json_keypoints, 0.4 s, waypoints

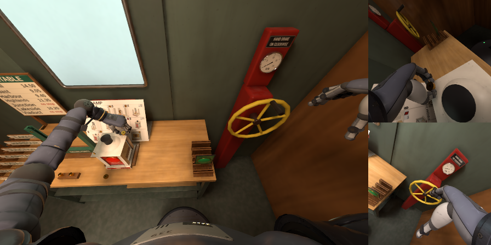R 330 -401 532, 0 0 -100, 100 0 0, 96, tips 15 -12 123, 21 106 124, 4 106 125, -13 107 122, -28 104 102. L 552 324 195, 0 0 -100, -5 100 0, 19, tips 17 -29 124, 24 -63 125, 6 -63 124, -10 -40 60, -21 -40 54. Base. Camera 127 -4 770, 65 -3 -76, -5 -100 0
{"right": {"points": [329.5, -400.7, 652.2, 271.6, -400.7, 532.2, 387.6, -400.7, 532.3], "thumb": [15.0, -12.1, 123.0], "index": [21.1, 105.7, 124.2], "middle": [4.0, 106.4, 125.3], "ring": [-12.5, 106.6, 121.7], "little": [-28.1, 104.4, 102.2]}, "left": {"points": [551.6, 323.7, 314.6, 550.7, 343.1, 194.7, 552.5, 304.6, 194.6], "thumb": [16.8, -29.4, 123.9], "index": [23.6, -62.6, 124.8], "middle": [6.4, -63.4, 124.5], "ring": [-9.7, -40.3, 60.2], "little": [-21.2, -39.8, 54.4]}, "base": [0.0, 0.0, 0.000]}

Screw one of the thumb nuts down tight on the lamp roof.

{"right": {"points": [330.3, -400.2, 652.2, 272.2, -400.3, 532.2, 388.2, -400.2, 532.2], "thumb": [14.9, -12.0, 123.1], "index": [21.1, 105.6, 124.3]}, "left": {"points": [552.5, 322.3, 314.5, 555.4, 343.7, 194.6, 548.2, 302.7, 194.3], "thumb": [16.9, -28.5, 123.9], "index": [23.8, -65.0, 124.8], "middle": [6.4, -65.6, 124.6], "ring": [-9.7, -40.3, 62.2], "little": [-21.2, -39.8, 55.4]}, "base": [0.1, 0.0, 0.000]}
